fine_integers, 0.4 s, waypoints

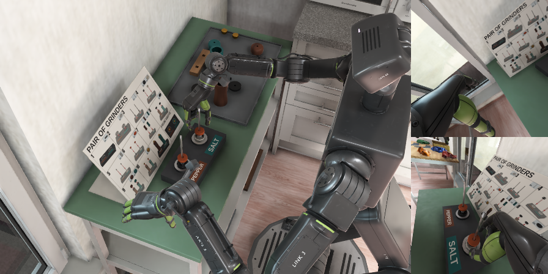R 524 -77 885, -28 27 -92, 71 71 -1, 28, tips 16 17 125, 15 76 126, 7 43 68, -10 42 60, -22 40 55. L 475 369 1024, 0 0 -100, -100 0 0, 96, tips 15 12 123, 21 -106 124, 4 -106 125, -13 -107 122, -28 -104 102. Base. Camera 135 848 2085, 23 -58 -78, -93 -36 0
52354,-7732,88482,-10628,-25564,-2017,2782,1582,1681,12491,1498,7585,12558,669,4341,6841,-958,4167,6034,-2163,3992,5481,47506,36939,102443,22196,-22181,0,9600,1502,1196,12309,2111,-10564,12424,399,-10617,12530,-1256,-10691,12154,-2815,-10436,10223,0,0,0

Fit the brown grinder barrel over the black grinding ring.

53260,-20124,91624,-16139,-22946,-3153,5009,1476,248,12491,1505,9108,12541,568,4332,7394,-958,4067,6534,-2081,3886,5944,47498,36899,102460,22206,-22190,-21,9600,1500,1195,12310,2112,-10563,12425,399,-10616,12531,-1257,-10692,12153,-2816,-10435,10223,-4,9,3
